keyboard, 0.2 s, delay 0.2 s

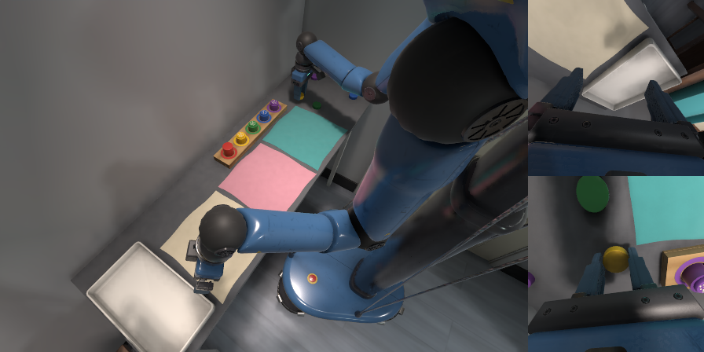R 150 709 911, 0 100 0, -58 0 -82, 37. L -140 590 155, -32 95 0, -2 0 -100, 94. Base. Camera 748, -1 83 56, 100 1 0

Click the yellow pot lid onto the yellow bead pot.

R> a16 r19 s17 x7
